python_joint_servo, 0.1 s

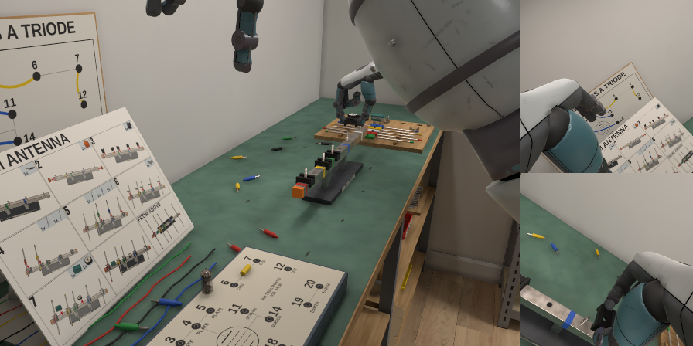R joints 103 62 -99 126 41 -66 76, 640 -211 157, 3 1 -100, 100 2 3, 16, tips 21 33 153, 23 83 154, 9 55 79. L joints 34 58 28 114 69 -78 1, 625 548 452, 41 -7 -91, -89 16 -42, 119, tips 21 14 152, 30 -130 154, 6 -130 154. Torso joints 508. Base. Camera 286 1056 498, 42 -83 -37, -89 -45 0
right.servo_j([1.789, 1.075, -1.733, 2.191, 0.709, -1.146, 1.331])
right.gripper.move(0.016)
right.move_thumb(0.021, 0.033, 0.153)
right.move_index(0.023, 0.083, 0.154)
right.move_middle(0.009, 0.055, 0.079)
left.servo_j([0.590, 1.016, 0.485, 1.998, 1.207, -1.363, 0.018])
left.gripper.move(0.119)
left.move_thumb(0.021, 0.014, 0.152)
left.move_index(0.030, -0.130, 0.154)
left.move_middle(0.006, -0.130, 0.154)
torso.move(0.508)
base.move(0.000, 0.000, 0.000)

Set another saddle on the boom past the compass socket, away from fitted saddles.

right.servo_j([1.765, 1.026, -1.728, 2.186, 0.672, -1.188, 1.383])
right.gripper.move(0.001)
right.move_thumb(0.023, 0.053, 0.148)
right.move_index(0.026, 0.063, 0.149)
left.servo_j([0.589, 1.015, 0.488, 2.001, 1.208, -1.363, 0.018])
left.move_thumb(0.021, 0.013, 0.152)
